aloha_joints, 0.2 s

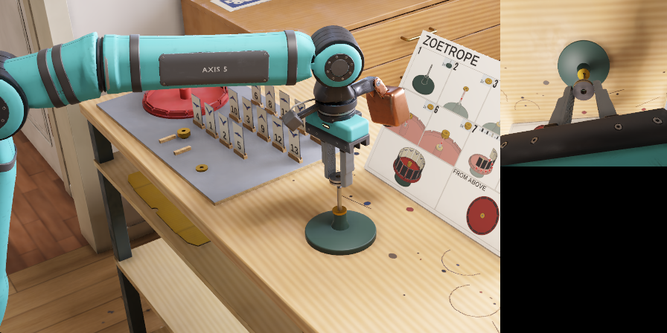R joints 17 12 83 0 85 -33, 748 -216 127, 0 0 -100, -26 97 0, 31. Camera 178 -1332 888, 30 81 -51, 92 -39 -8
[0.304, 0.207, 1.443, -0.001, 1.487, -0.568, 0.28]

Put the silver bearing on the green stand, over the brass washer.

[0.304, 0.208, 1.454, -0.001, 1.475, -0.568, 0.01]
